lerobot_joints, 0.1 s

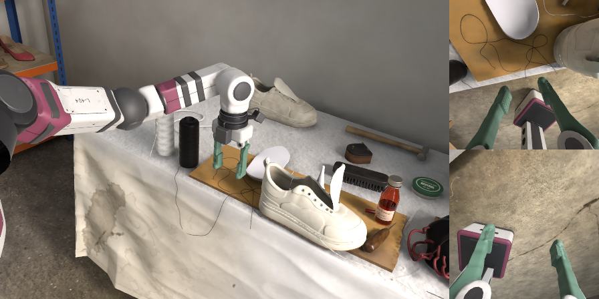R joints 28 -1 86 1 -113 9, 467 -212 587, 0 0 -100, 0 -100 0, 100. L joints 40 54 51 -136 103 -153, 483 465 696, 0 0 -100, 73 -68 0, 51. Torso joints 534. Camera 328 -384 1262, 14 85 -52, 99 -13 6
{"right_j1.pos": 28.4, "right_j2.pos": -1.3, "right_j3.pos": 85.9, "right_j4.pos": 0.8, "right_j5.pos": -112.9, "right_j6.pos": 9.0, "right_grip.pos": 100, "left_j1.pos": 39.6, "left_j2.pos": 54.0, "left_j3.pos": 51.2, "left_j4.pos": -136.1, "left_j5.pos": 102.8, "left_j6.pos": -152.8, "left_grip.pos": 51, "t1.pos": 534.0}

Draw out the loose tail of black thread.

{"right_j1.pos": 28.6, "right_j2.pos": -1.3, "right_j3.pos": 86.6, "right_j4.pos": 0.9, "right_j5.pos": -113.9, "right_j6.pos": 9.1, "right_grip.pos": 100, "left_j1.pos": 40.0, "left_j2.pos": 54.3, "left_j3.pos": 51.4, "left_j4.pos": -136.0, "left_j5.pos": 103.5, "left_j6.pos": -152.6, "left_grip.pos": 51, "t1.pos": 509.2}
